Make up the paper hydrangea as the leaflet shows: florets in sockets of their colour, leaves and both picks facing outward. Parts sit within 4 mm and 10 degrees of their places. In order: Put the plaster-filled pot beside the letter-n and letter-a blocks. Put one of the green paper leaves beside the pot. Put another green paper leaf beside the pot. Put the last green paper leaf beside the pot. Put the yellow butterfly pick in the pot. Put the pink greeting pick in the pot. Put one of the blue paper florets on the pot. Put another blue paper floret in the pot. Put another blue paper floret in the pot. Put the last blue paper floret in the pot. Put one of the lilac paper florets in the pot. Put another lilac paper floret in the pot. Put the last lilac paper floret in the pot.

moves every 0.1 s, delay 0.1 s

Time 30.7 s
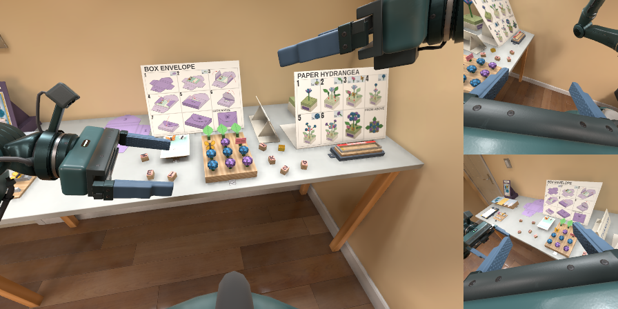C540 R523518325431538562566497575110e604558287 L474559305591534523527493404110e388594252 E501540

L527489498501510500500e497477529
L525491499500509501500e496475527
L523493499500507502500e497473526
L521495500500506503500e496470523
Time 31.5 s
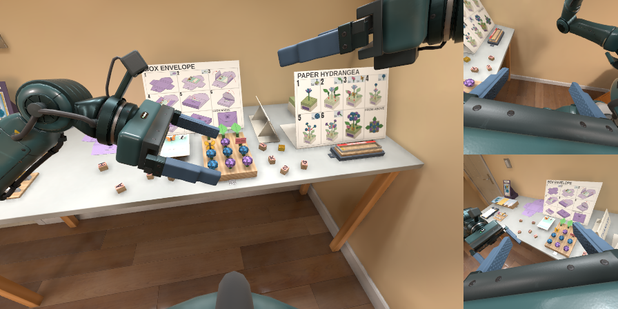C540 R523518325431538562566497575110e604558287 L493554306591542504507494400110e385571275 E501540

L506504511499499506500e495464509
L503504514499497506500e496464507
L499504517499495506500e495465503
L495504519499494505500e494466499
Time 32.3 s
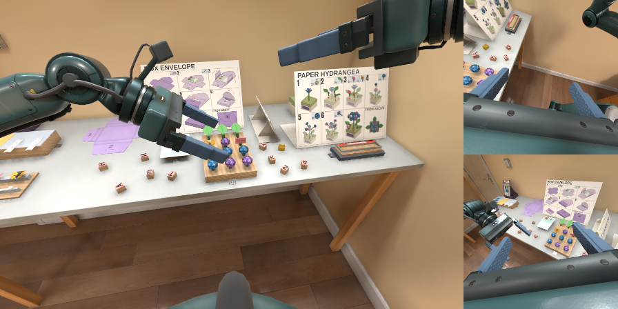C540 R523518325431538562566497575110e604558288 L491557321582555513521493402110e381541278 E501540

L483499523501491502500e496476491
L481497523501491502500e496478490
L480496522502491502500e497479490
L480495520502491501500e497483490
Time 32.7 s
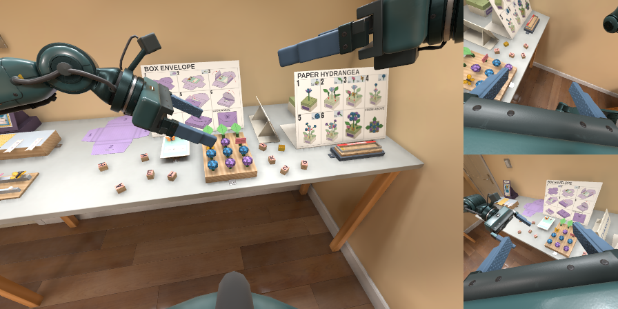C540 R523518325431538562566497575110e604558288 L484556330577558525534496406110e379530274 E501540

L480494519501491501500e497485490
L481495517501492501500e498486491
L483494515501493500500e497488491
L484495513501493500500e497492492
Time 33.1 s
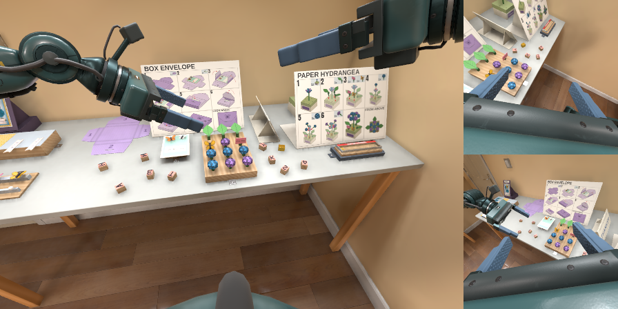C540 R523518325431538562566497575110e604558288 L475554338573559536545498411110e378524270 E501540

L485496512502494500500e498493493
L488496509502495500500e498493493
L491496506501497500500e499494495
L494498504500498500500e499498497
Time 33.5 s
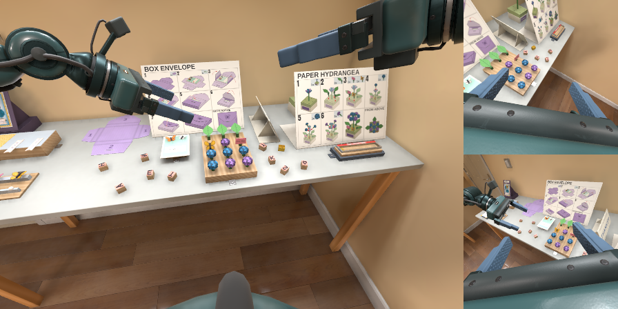C540 R523518325431538562566497575110e604558287 L469552343570558543552500415110e377521267 E501540

L496499503e500497498
L498499502500499500500e500498499
L500499500
hold
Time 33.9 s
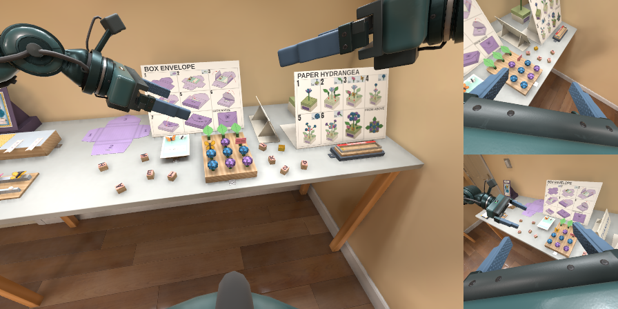C540 R523518325431538562566497575110e604558288 L468551344569557544554500416110e376519266 E501540

hold
hold
B505498498
B513496495
L501501502 B523493492
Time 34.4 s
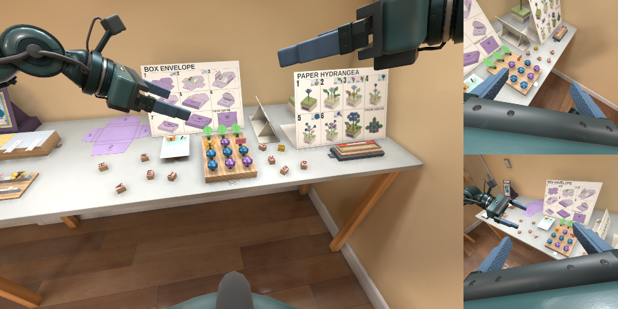C540 R523518325431538562566496575110e604558288 L468551344569557544554500416110e377520266 E501540

B532489488
B540486485
B546484482
B552482480
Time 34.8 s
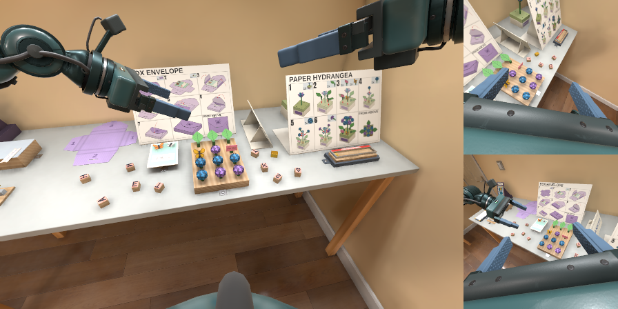C540 R523518325431538562566496575110e604558288 L468551344569557544554500416110e377520266 E501540

B557480479
B561478477
B564477476
B565477475
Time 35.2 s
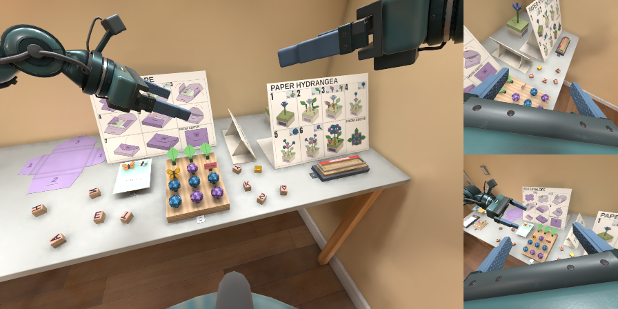C540 R523518325431538562566496575110e604558288 L468552344569557544554500416110e377519266 E501540

B565477475
B562478476
B559479478
B555481479
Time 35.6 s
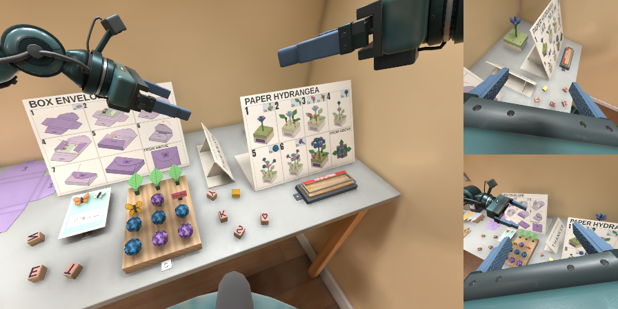C540 R523518325431538562566497575110e604558287 L468552344569558544554500416110e376519266 E501540

B550483481
B543485483
B536488487
B528491490
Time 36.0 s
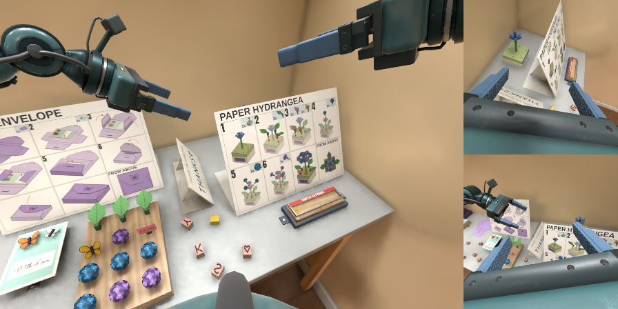C540 R523518325431538562566497575110e604558287 L468552344569558544554500416110e376519265 E501540

B519494493
B509497496
hold
hold
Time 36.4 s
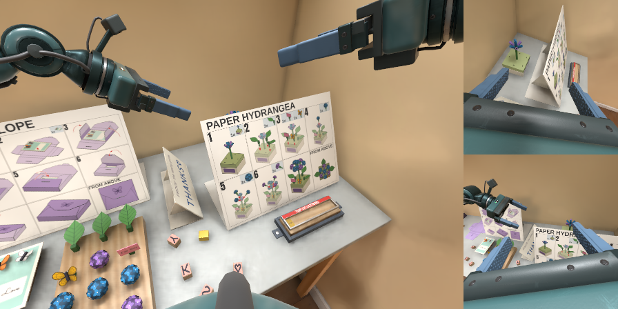C540 R523518325431538562566497575110e603558287 L468552344569558544554500416110e376519265 E501540

hold
hold
hold
hold
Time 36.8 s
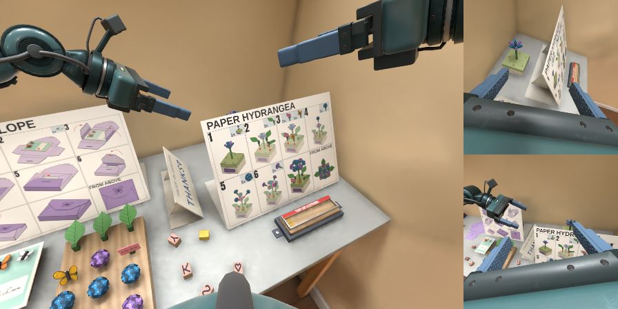C540 R523518325431538562566497575110e604558287 L468552344569558544554500416110e376519266 E501540

L500501502500500500460
L500507514500499500460
L501513528500498500460
L501522538500498500460
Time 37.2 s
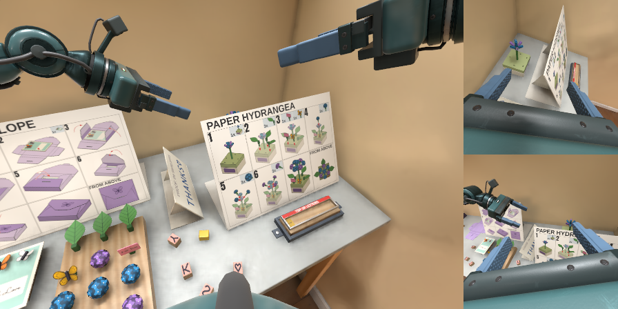C540 R523518325431538562566497575110e604558288 L468553346569557545554500416097e377520268 E501540

L501529543500498500460
L500536542500498500465
L501539538
L505541535501498500500
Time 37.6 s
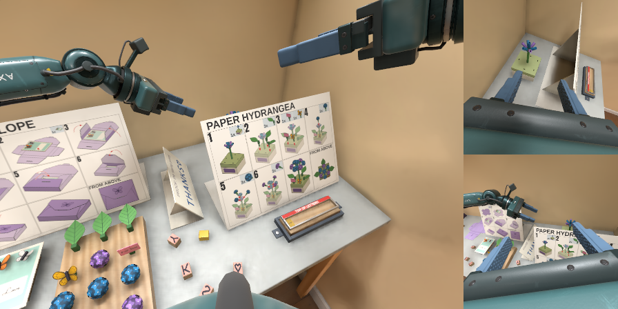C540 R523518325431538562566497575110e604558287 L468565363568558546556500417061e384525279 E501540

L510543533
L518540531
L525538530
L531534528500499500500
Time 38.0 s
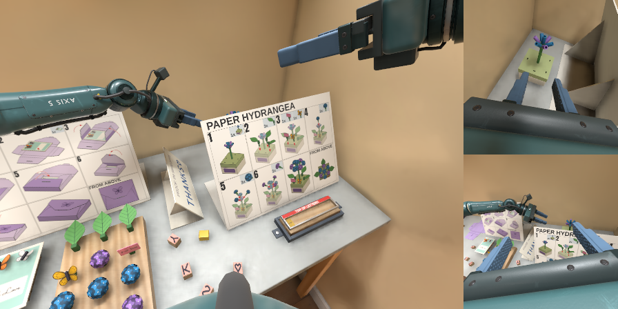C540 R523518325431538562566497575110e604558288 L473583378567558547557500418044e394537290 E501540

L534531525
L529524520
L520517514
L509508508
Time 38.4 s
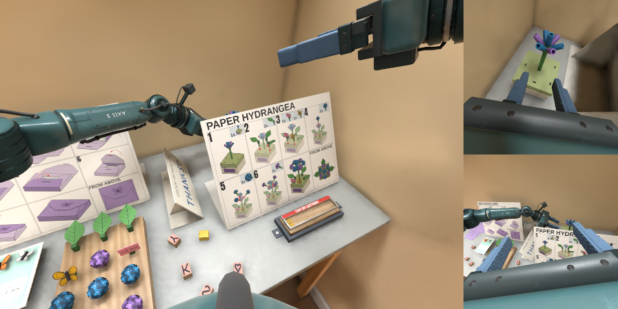C540 R523518325431538562566497575110e604558287 L486596388567558547557500418044e410547300 E501540

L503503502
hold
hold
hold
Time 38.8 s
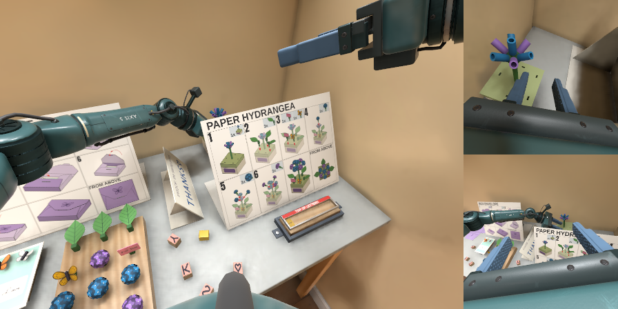C540 R523518325431538562566497575110e604558288 L489598390567557547558500418044e413549301 E501540

hold
L490499504500497500500
L480498507500493500500e492490498
L472498510500490500500
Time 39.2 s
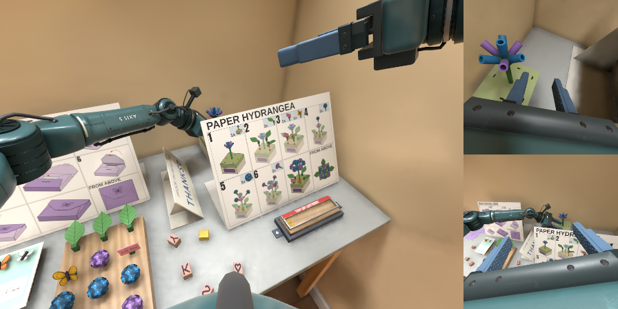C540 R523518325431538562566497575110e604558288 L487598390566557548559500419044e412548301 E501540

L470498511500489500500
L474498509500491500500
L483499505500495499500
L491500503500497500500
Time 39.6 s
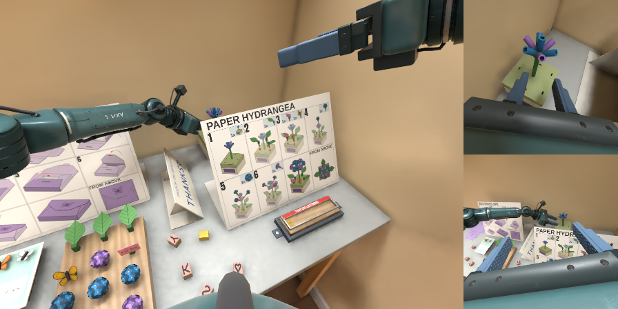C540 R523518325431538562566497575110e604559287 L475597395558557558570500429044e408544299 E501540

hold
L501499500500500500500
hold
hold
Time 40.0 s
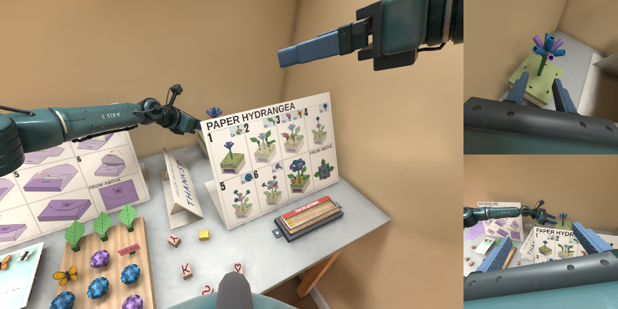C540 R523518325431538562566497575110e604559287 L473597395557557559572500431044e407544299 E501540

L506507507499501501496
L512513513499501502500
L514516514499501501496
L512513512
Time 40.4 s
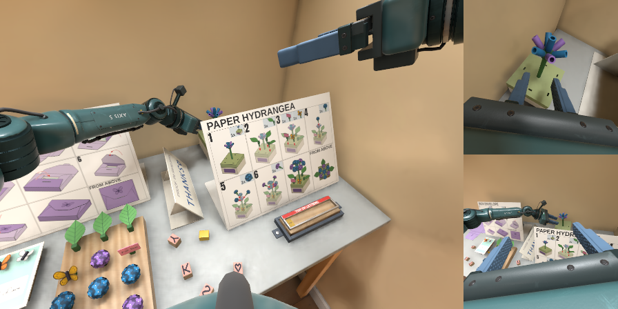C540 R523518325431538562566497575110e604558288 L476600398557559558571500430040e412547301 E501540

L511512511500500501496
L511511511
L510511510
L508509508
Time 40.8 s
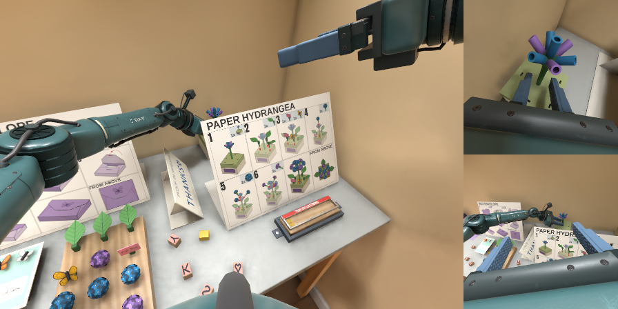C540 R523518325431538562566497575110e604558287 L481605403557559557571501429032e423553304 E501540

L504505505
hold
hold
L500500500500500500496
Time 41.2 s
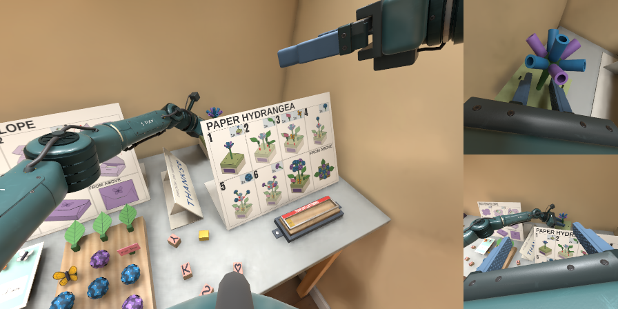C540 R523518325431538562566497575110e604558287 L483608405557559557571501429032e429556304 E501540

hold
L500500500500500500496
hold
L500500500500500500496
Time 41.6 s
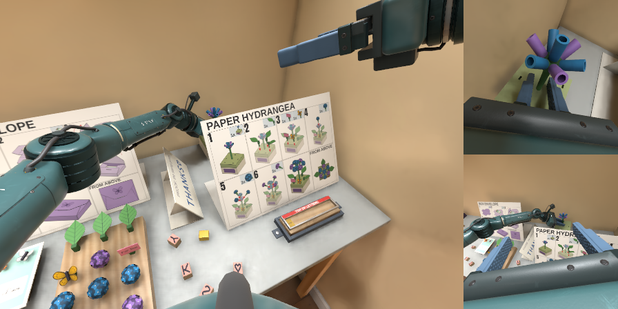C540 R523518325431538562566497575110e604559287 L483608405557559557571501429024e429556304 E501540

hold
L500500500500500499496
hold
L500500500500500500496
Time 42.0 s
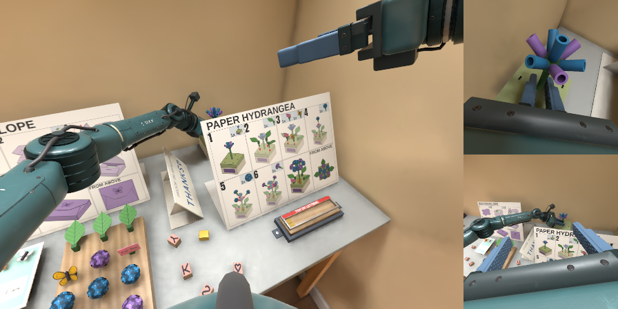C540 R523518325431538562566497575110e604559287 L483608405557559557571500429016e429556304 E501540

hold
L501500500500500500497
hold
L500500501500499500497
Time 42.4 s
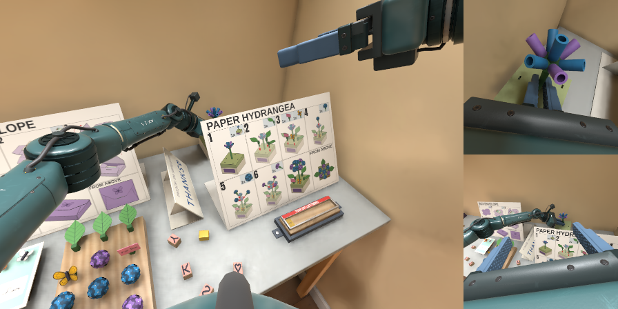C540 R523518325431538562566497575110e604559288 L483608405557559557571500429010e429556304 E501540

hold
L500500500500500500500
hold
hold
L500487499
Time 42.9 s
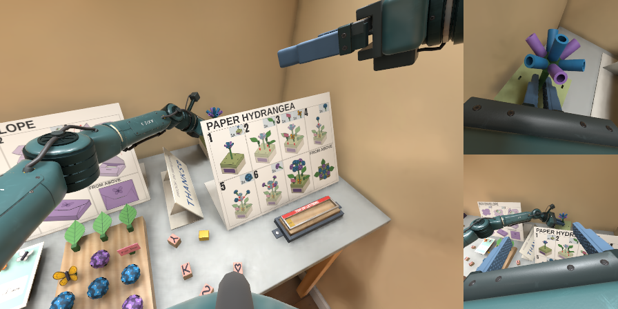C540 R523518325431538562566497575110e604559287 L483608405557559558571501430010e429556304 E501540

L501474497
L498459495501501499500
L493454491
L484454485501503499500
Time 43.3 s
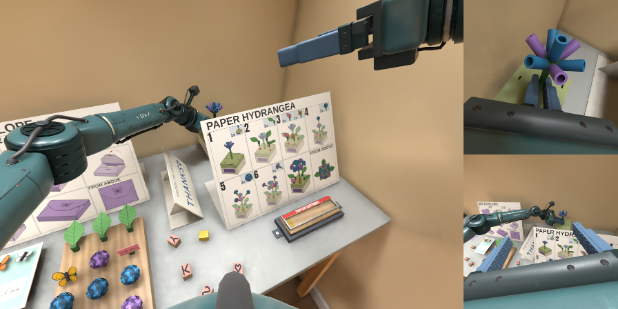C540 R523518325431538562566497575110e604558287 L483601404557560556571500429010e424550304 E501540

L478456480501505500500
L474458479502505499500
L474460478502505499500
L473460478502505499500
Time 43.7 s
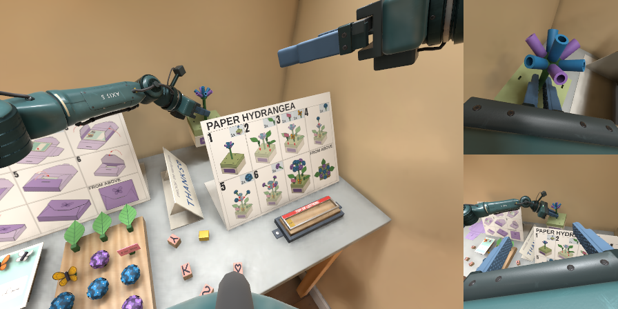C540 R523518325431538562566497575110e604558287 L474584396560560553567500425010e409539299 E501540

L473460477502506499500
L474462474502507499500e471486480
L475464470501508499500e472487478
L478469465501510499500e472494477
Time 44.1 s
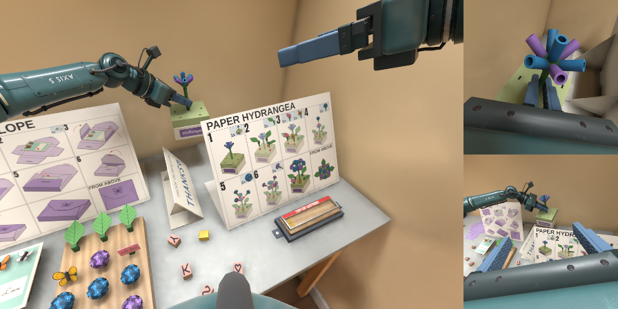C540 R523518325431538562566497575110e604558287 L463570386564560548560500420010e396532291 E501540

L480473460502513499500e472499475
L483480455502515499500e473503474
L486484453502515498500e475504474
L489492451501516499500e478505475
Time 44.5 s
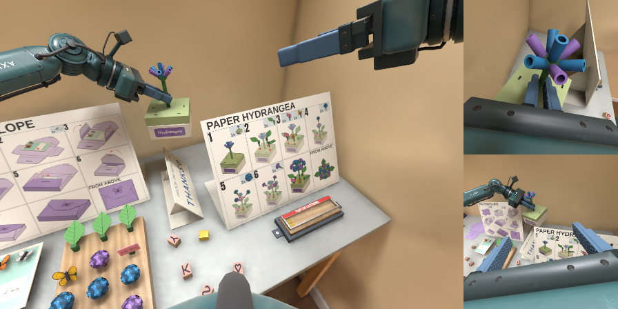C540 R523518325431538562566497575110e604558287 L454561370571560536545500411010e384531280 E501540

L491497450501516499500e480506475
L494505450501516499500e481509474
L497509452501515499500e484510477
L499510462501512499500e488507481
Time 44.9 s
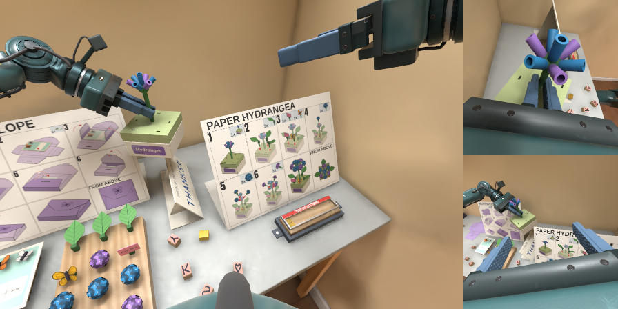C540 R523518325431538562566497575110e604558287 L450562349578560518523500403010e376534270 E501540

L500507473501508499500
L500502486501504499500
L500498495
hold
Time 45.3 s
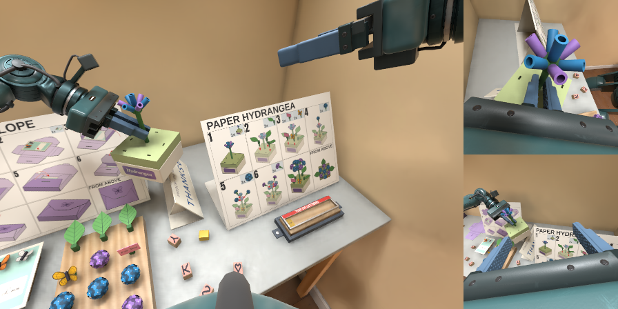C540 R523518325431538562566497575110e604558287 L450567337580560509511500401010e372536264 E501540

hold
L500496499500501498500
hold
R500495499e500495500 L499492499e500495499
